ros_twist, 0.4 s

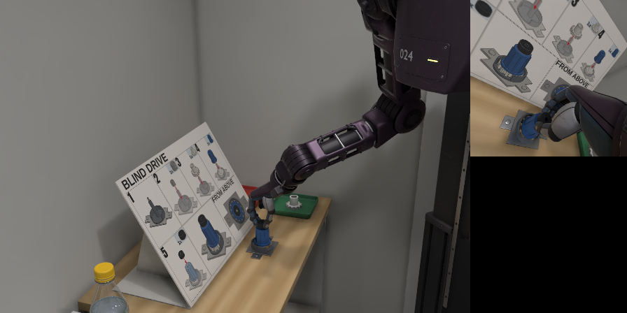R 242 -348 72, -1 -1 -100, 45 -89 1, 17, tips 18 25 104, 20 54 105, 5 54 105, -8 34 53, -18 33 47. Base. Camera 728 666 674, -36 -86 -36, -92 39 -2

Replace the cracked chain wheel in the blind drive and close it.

twist: {linear: {x: 0.001, y: 0.001, z: 0.000}, angular: {x: 0.00, y: -0.02, z: 1.83}}
gripper: {position: 0.001}
thumb: {thumb_x: -0.006, thumb_y: 0.002, thumb_z: -0.002}
index: {index_x: 0.000, index_y: 0.000, index_z: 0.000}
middle: {middle_x: 0.000, middle_y: 0.000, middle_z: 0.000}
ring: {ring_x: 0.000, ring_y: 0.000, ring_z: -0.004}
little: {little_x: -0.001, little_y: -0.002, little_z: -0.002}
cmd_vel: {linear: {x: 0.000, y: 0.000}, angular: {z: 0.000}}
